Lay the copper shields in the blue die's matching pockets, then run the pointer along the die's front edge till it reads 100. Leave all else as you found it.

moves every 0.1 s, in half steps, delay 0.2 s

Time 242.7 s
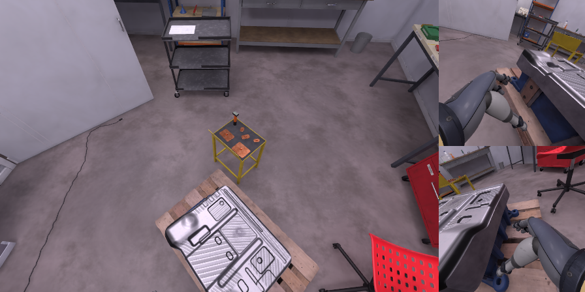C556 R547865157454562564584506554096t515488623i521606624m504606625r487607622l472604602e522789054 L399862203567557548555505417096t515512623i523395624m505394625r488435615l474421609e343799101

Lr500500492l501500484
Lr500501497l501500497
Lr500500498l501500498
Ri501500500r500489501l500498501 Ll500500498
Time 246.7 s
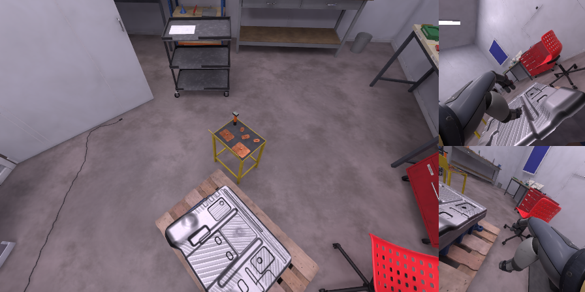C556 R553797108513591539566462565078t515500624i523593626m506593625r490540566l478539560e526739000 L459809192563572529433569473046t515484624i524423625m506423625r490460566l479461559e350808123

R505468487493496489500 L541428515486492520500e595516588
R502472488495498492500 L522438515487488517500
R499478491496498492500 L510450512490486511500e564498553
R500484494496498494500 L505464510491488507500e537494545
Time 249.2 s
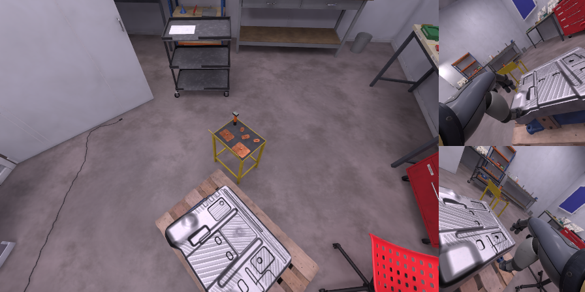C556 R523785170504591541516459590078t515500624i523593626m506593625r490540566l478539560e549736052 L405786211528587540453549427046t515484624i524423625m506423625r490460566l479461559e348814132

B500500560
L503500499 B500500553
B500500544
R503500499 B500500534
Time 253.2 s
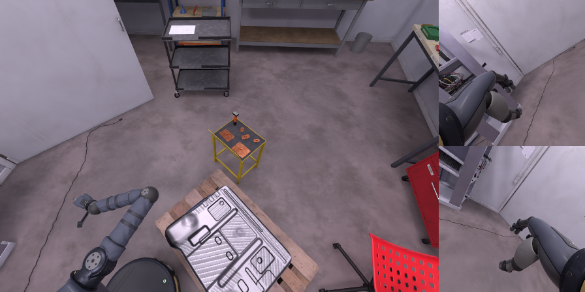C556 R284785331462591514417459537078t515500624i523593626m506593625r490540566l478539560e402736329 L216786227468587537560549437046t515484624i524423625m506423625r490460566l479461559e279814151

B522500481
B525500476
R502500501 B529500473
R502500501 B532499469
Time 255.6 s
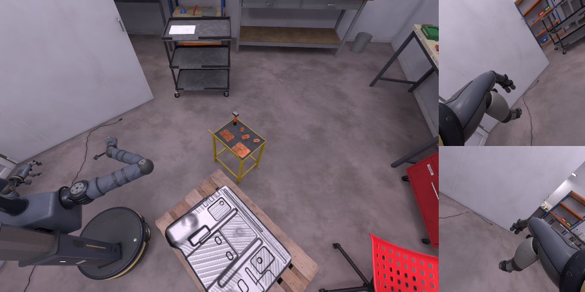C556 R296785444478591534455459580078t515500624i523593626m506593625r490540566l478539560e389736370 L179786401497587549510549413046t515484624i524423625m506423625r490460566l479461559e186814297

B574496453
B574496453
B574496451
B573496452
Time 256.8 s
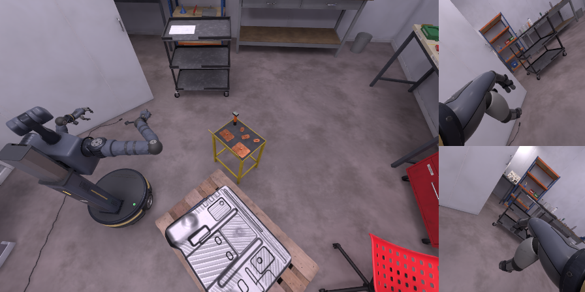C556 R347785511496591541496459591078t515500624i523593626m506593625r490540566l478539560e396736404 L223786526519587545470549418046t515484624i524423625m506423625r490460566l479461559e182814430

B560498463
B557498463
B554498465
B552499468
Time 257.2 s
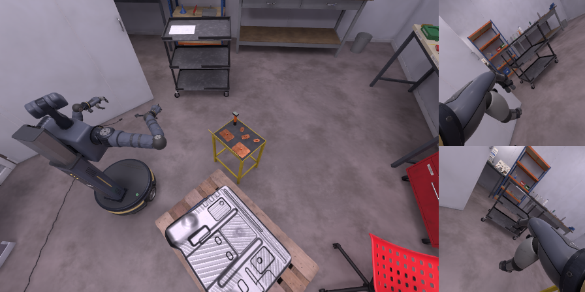C556 R366785526501591541508459591078t515500624i523593626m506593625r490540566l478539560e401736413 L245786556525587542460549423046t515484624i524423625m506423625r490460566l479461559e192814467

B549499469
B546499469
B543499472
B540499475
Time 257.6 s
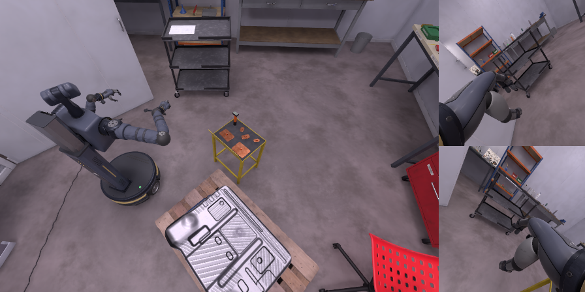C556 R385785536506591540519459589078t515500624i523593626m506593625r490540566l478539560e408736421 L269786581530587539451549428046t515484624i524423625m506423625r490460566l479461559e208814503

B537499476
B533500478
B529500481
B526500483
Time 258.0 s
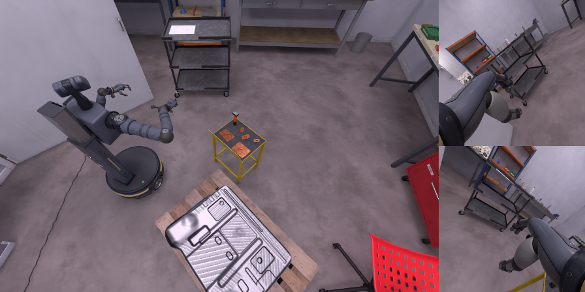C556 R399785543509591540525459588078t515500624i523593626m506593625r490540566l478539560e412736426 L286786596532587537445549432046t515484624i524423625m506423625r490460566l479461559e219814523

R497500501 L496498499 B522500485
R499500502 B518500487
B515500489
B511500491
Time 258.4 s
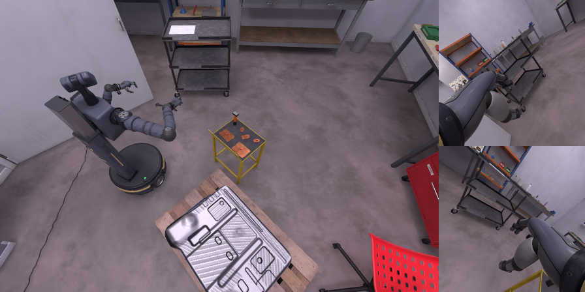C556 R406786546510591540529459587078t515500624i523593626m506593625r490540566l478539560e414736428 L296786604534587535443549434046t515484624i524423625m506423625r490460566l479461559e225814532

B507500494
hold
hold
hold
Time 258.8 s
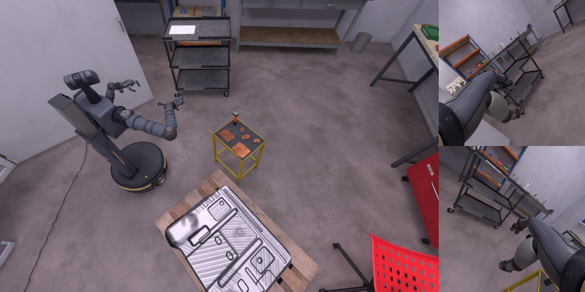C556 R410785547511591539531459586078t515500624i523593626m506593625r490540566l478539560e416736430 L300786607535587535441549436046t515484624i524423625m506423625r490460566l479461559e229814538

hold
hold
hold
hold
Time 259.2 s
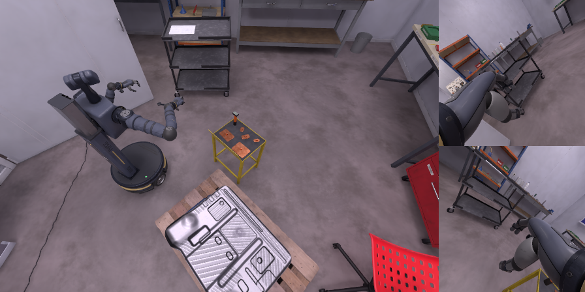C556 R410785547511591539531459586078t515500624i523593626m506593625r490540566l478539560e416736430 L300786607535587535441549436046t515484624i524423625m506423625r490460566l479461559e229814538

hold
B503500499
B507500498
B510500496
B514500495
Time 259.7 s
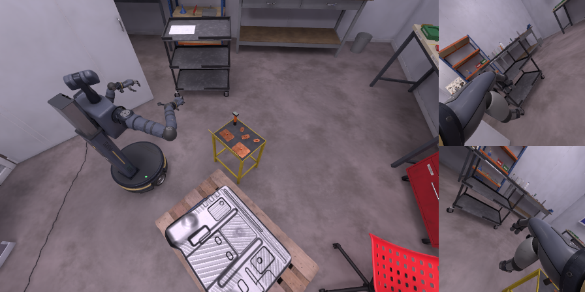C556 R411785547512591539531459586078t515500624i523593626m506593625r490540566l478539560e416736430 L302786608535587535441549436046t515484624i524423625m506423625r490460566l479461559e230814540

B517500494
B521500493
B525500491
B528500490
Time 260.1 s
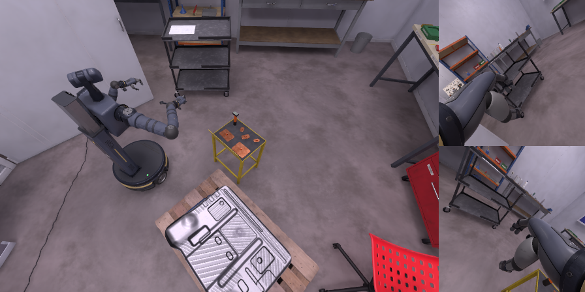C556 R416785551512591539533459585078t515500624i523593626m506593625r490540566l478539560e419736434 L308786614536587534440549437046t515484624i524423625m506423625r490460566l479461559e235814547

B531500488
B535500486
B538500485
B541499483
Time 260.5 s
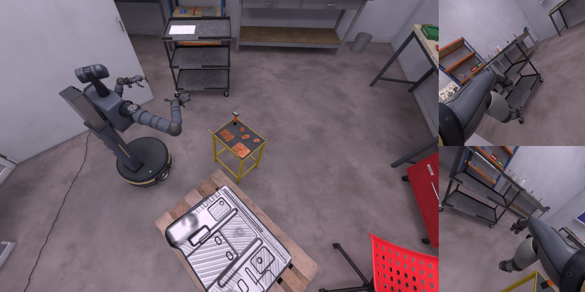C556 R424785557514591539536459584078t515500624i523593626m506593625r490540566l478539560e423736439 L318786623537587533438549439046t515484624i524423625m506423625r490460566l479461559e242814557

B545499481
B548499482
B550499482
B552499480
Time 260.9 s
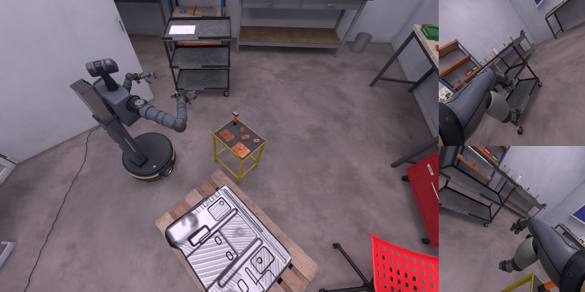C556 R440785567516591538541459582078t515500624i523593626m506593625r490540566l478539560e432736450 L339786640539587530434549443046t515484624i524423625m506423625r490460566l479461559e260814580

R501500498 B555499478
B558499477
B560499476
L502500501 B562499475
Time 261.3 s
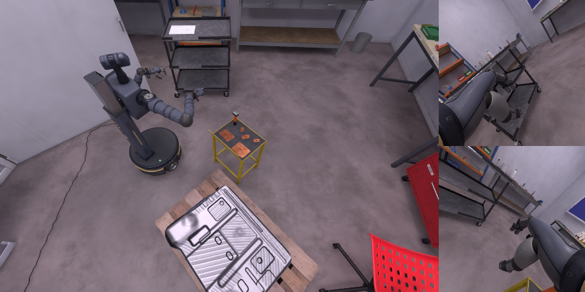C556 R456785575518591537545459579078t515500624i523593626m506593625r490540566l478539560e440736458 L359786654540587528431549447046t515484624i524423625m506423625r490460566l479461559e274814596

B564498474
B566498473
B568498474
B569498474
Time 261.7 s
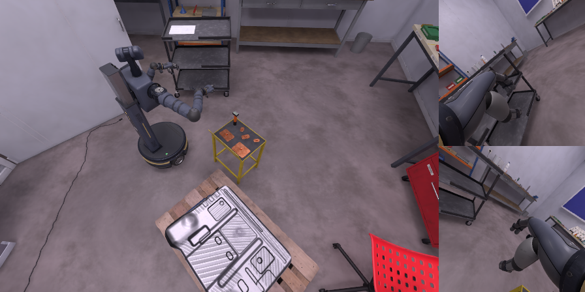C556 R481785586521591535552459575078t515500624i523593626m506593625r490540566l478539560e456736472 L392786674543587524426549454046t515484624i524423625m506423625r490460566l479461559e305814626

B570498473
B571498473
B573498472
B574498471
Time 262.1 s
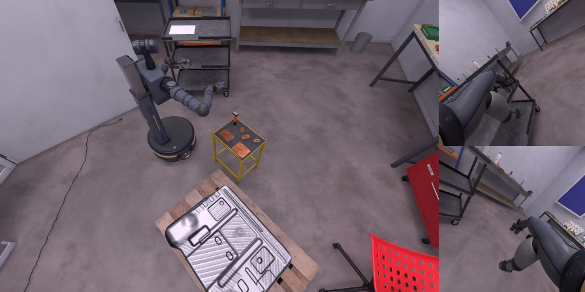C556 R504785594524591533558459571078t515500624i523593626m506593625r490540566l478539560e468736480 L421786688544587521423549459046t515484624i524423625m506423625r490460566l479461559e327814644

B574498471
B574498471
B574498471
B574498471
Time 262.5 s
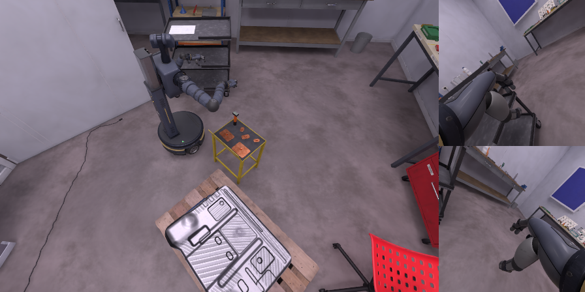C556 R535785602527591531565459564078t515500624i523593626m506593625r490540566l478539560e490736494 L462786704546587516419549467046t515484624i524423625m506423625r490460566l479461559e368814673

B574498471
B574498471
B573498471
B572498471
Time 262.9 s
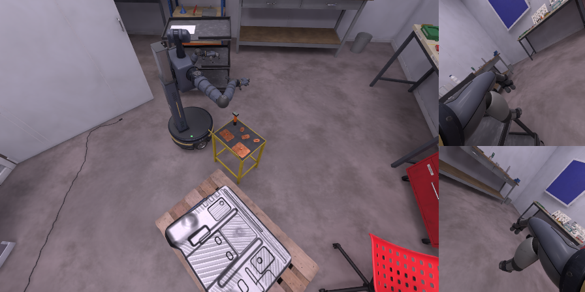C556 R559785606530591528570459559078t515500624i523593626m506593625r490540566l478539560e503736501 L495786714547587513417549474046t515484624i524423625m506423625r490460566l479461559e395814687

B572498472
B571498473
B569498473
B568498473
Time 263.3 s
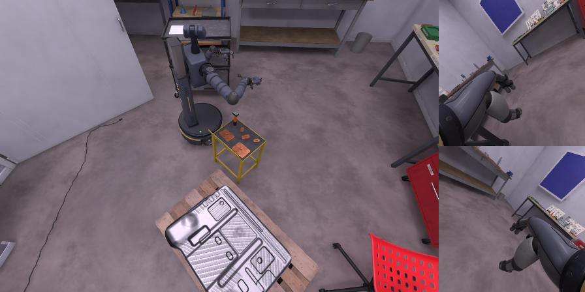C556 R591785609532591525575459552078t515500624i523593626m506593625r490540566l478539560e527736510 L538786722548587508415549482046t515484624i524423625m506423625r490460566l479461559e440814708

B566498474
B564498475
B563498477
B561498478
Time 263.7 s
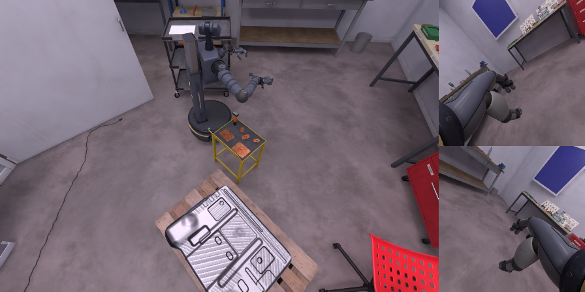C556 R616785608534591522579459545078t515500624i523593626m506593625r490540566l478539560e544736515 L573786725549587504413549490046t515484624i524423625m506423625r490460566l479461559e474814719

B558498478
B555498479
B553499481
B551499482
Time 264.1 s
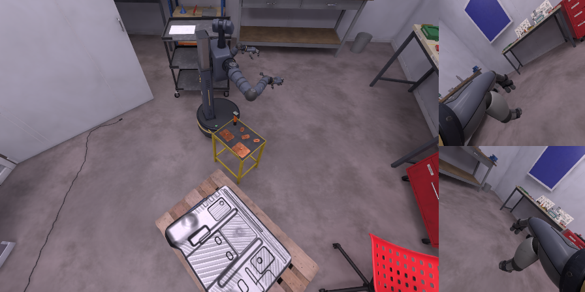C556 R639785605536591520583459539078t515500624i523593626m506593625r490540566l478539560e560736518 L604786725549587500413549496046t515484624i524423625m506423625r490460566l479461559e505814727

R501500503 L499500502 B548499482
B545499483
R498498499 B542499485
L498500499 B539499486
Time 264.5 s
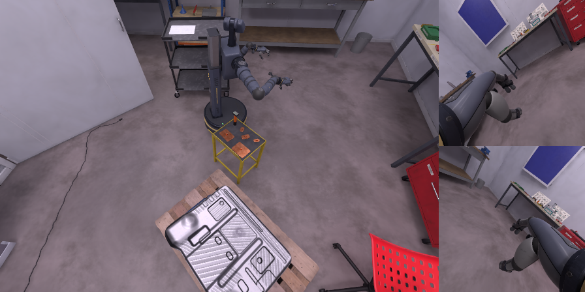C556 R656785603537591518584459535078t515500624i523593626m506593625r490540566l478539560e571736520 L627786725549587497413549500046t515484624i524423625m506423625r490460566l479461559e525814731

B535499488
B532499489
B529500491
B525500493
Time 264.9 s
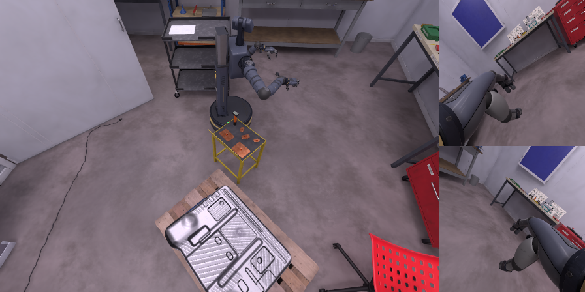C556 R671785599538591516586459530078t515500624i523593626m506593625r490540566l478539560e583736520 L649786722549587495413549505046t515484624i524423625m506423625r490460566l479461559e551814734

B522500493
B519500493
B515500495
B511500496
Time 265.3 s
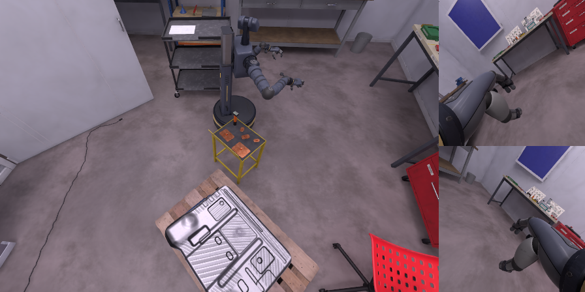C556 R679785597538591515587459528078t515500624i523593626m506593625r490540566l478539560e589736521 L660786721549587494413549507046t515484624i524423625m506423625r490460566l479461559e560814735

B507500496
hold
B501500497
B503500495
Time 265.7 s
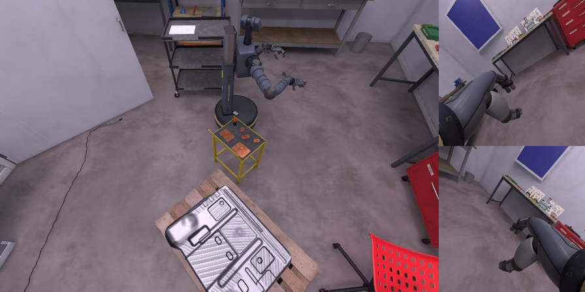C556 R683785597538591515587459528078t515500624i523593626m506593625r490540566l478539560e593736521 L664786721548587493413549508046t515484624i524423625m506423625r490460566l479461559e566814735

B507500493
B510500491
B513500490
B517500488
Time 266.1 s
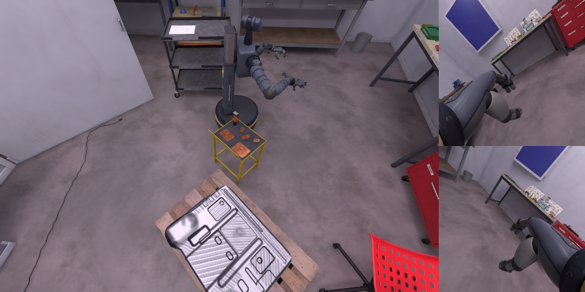C556 R684785595538591514587459526078t515500624i523593626m506593625r490540566l478539560e593736521 L667786719549587493413549509046t515484624i524423625m506423625r490460566l479461559e569814735

B520500486
B523500483
B526499480
B529499478
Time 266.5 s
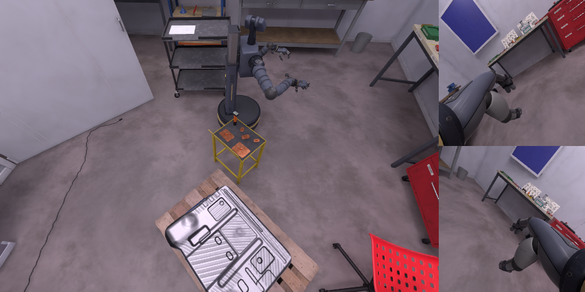C556 R689785590539591513588459522078t515500624i523593626m506593625r490540566l478539560e595736520 L678786715548587491414549513046t515484624i524423625m506423625r490460566l479461559e579814735

B532499478
B536499475
B539499471
R501502498 L501500498 B541499469
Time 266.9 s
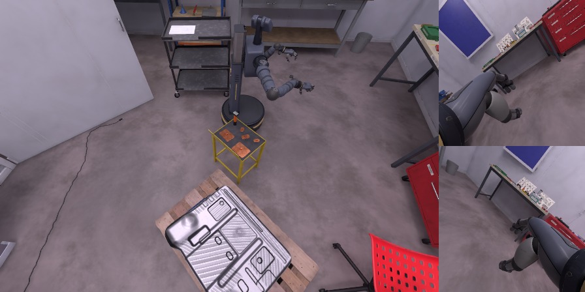C556 R698785580540591509590459515078t515500624i523593626m506593625r490540566l478539560e599736518 L698786705547587486415549520046t515484624i524423625m506423625r490460566l479461559e603814734

L501500498 B543499466
B546498463
R500500500 B549498461
B551498461
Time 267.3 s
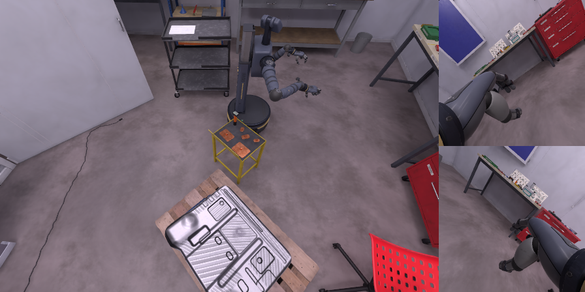C556 R709785566541591505591459505078t515500624i523593626m506593625r490540566l478539560e603736515 L722786690545587481418549529046t515484624i524423625m506423625r490460566l479461559e631814729

R500500500 B554498460
B556498457
B558498455
L501500498 B560497453
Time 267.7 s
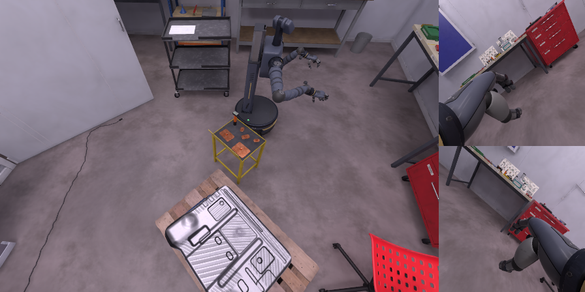C556 R719785550541591500591459495078t515500624i523593626m506593625r490540566l478539560e607736511 L745786672543587477422549538046t515484624i524423625m506423625r490460566l479461559e655814722

B562497451
B564497451
B566497450
B567496448
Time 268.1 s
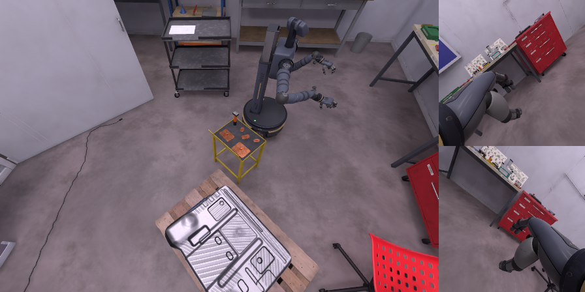C556 R730785524541591493589459480078t515500624i523593626m506593625r490540566l478539560e614736504 L777786640539587470429549551046t515484624i524423625m506423625r490460566l479461559e700814703

B568496447
B569496447
B571496446
B572496445
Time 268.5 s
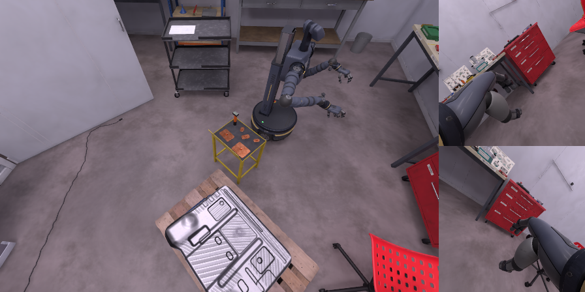C556 R736785498539591487584459465078t515500624i523593626m506593625r490540566l478539560e618736497 L802786604533587464439549562046t515484624i524423625m506423625r490460566l479461559e736814678

B572496445
R498500499 B573496444
B574496444
B574496444
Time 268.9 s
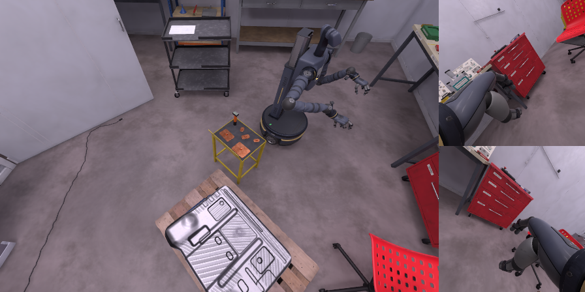C556 R737785468536591480577459451078t515500624i523593626m506593625r490540566l478539560e622736489 L821786561526587458450549572046t515484624i524423625m506423625r490460566l479461559e770814646

B574496443
B574495443
B575495443
B574496445
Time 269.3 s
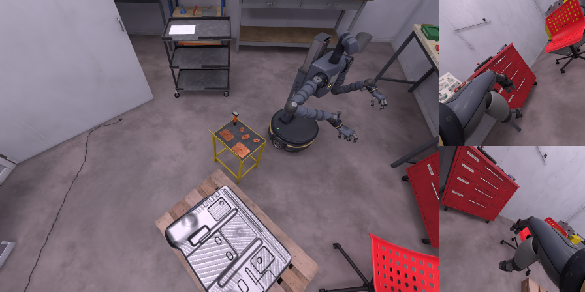C556 R735785442532591475568459439078t515500624i523593626m506593625r490540566l478539560e624736482 L832786521519587455462549579046t515484624i524423625m506423625r490460566l479461559e792814618

B574496446
B573496445
B573496446
B572496447
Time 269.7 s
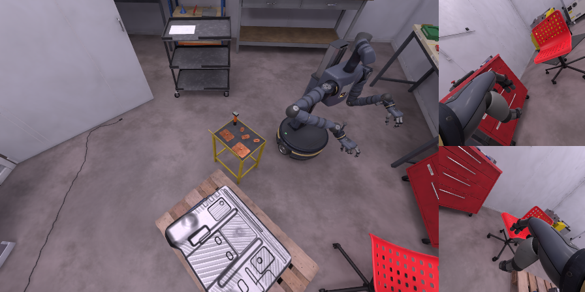C556 R726785413527591469556459428078t515500624i523593626m506593625r490540566l478539560e624736473 L836786473510587452477549584046t515484624i524423625m506423625r490460566l479461559e814814575

B571496447
B570496448
B568497450
B567497451
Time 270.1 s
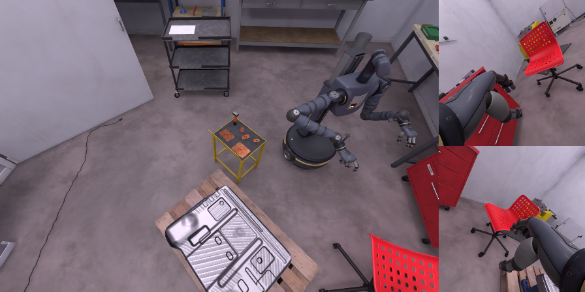C556 R711785384520591465540459418078t515500624i523593626m506593625r490540566l478539560e623736462 L831786421501587451495549587046t515484624i524423625m506423625r490460566l479461559e831814520

B566497451
B564497452
B562497454
B561497455
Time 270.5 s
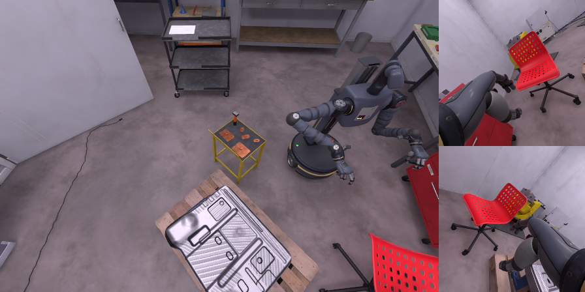C556 R698785365515591462529459413078t515500624i523593626m506593625r490540566l478539560e621736455 L821786385494587451507549587046t515484624i524423625m506423625r490460566l479461559e835814488

R500500500 B559498457
B557498459
B554498459
B552498460
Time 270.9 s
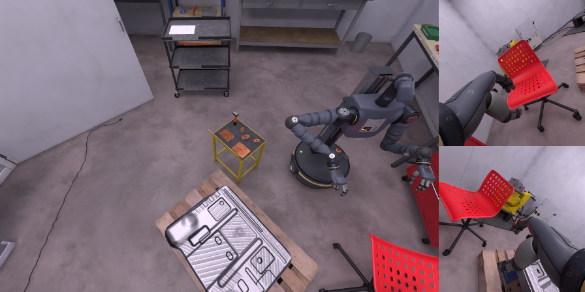C556 R681785348510591460516459410078t515500624i523593626m506593625r490540566l478539560e618736448 L806786349487587453519549585046t515484624i524423625m506423625r490460566l479461559e834814449

B550498463
B547499465
B544499467
L501498503 B542499468
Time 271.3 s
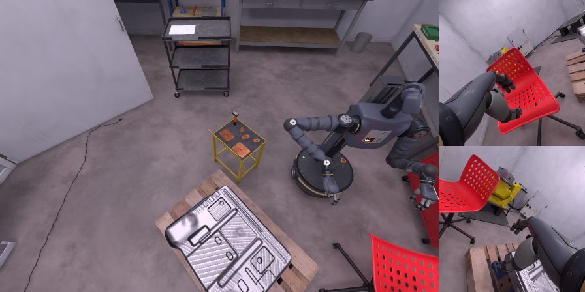C556 R664785335505591459504459409078t515500624i523593626m506593625r490540566l478539560e615736442 L788786321481587455530549582046t515484624i524423625m506423625r490460566l479461559e829814415

B540499470
B536499473
B533499475
B531499477
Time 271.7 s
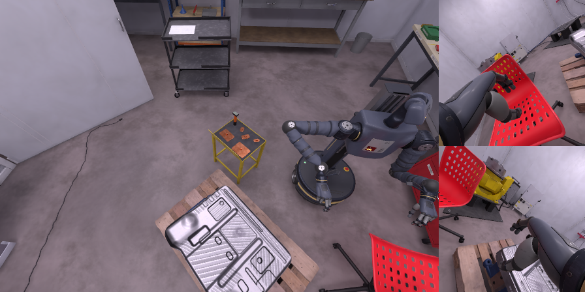C556 R648786326500591459494459409078t515500624i523593626m506593625r490540566l478539560e610736437 L770786298476587457539549578046t515484624i524423625m506423625r490460566l479461559e820814384

B528499480
R501500498 B524500483
L502500501 B521500485
R502498501 B518500485
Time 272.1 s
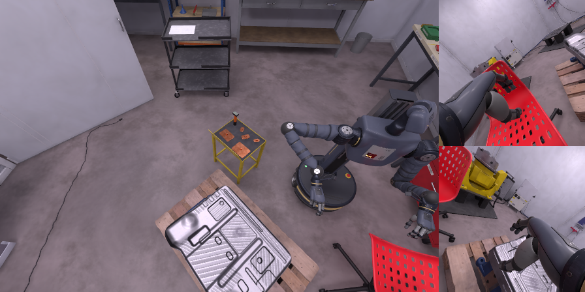C556 R639786321498591459489459409078t515500624i523593626m506593625r490540566l478539560e608736435 L759786286474587459543549576046t515484624i524423625m506423625r490460566l479461559e814814370

B514500487
B511500491
B508500493
B505500494
